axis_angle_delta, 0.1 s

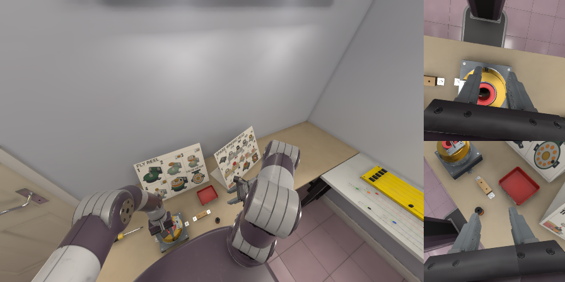R 280 -284 187, 30 54 -78, 87 -48 0, 50. L 266 73 153, -33 3 -94, 4 100 2, 43. Base. Camera 14 -40 938, 65 -33 -69, -45 -89 0

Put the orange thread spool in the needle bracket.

right position: -0.1 -0.8 -0.2; rotation: -0.60 0.30 -0.74 1.2
left position: -1.1 -5.4 -0.7; rotation: -0.06 0.23 0.97 17.2
base: 0.0 0.0 0.0
